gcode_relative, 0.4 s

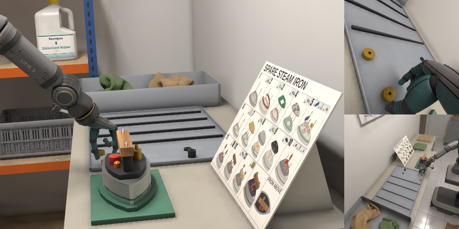R 466 210 38, 0 0 -100, 86 50 0, 25, tips 13 14 105, 13 65 105, 5 37 63. Base. Camera 453 -1154 467, 14 96 -24, 99 -15 -4

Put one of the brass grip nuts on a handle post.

G91 G1 X-0.2 Y1.6 Z-11.4 A0.0 B0.0 C0.0 S24.7
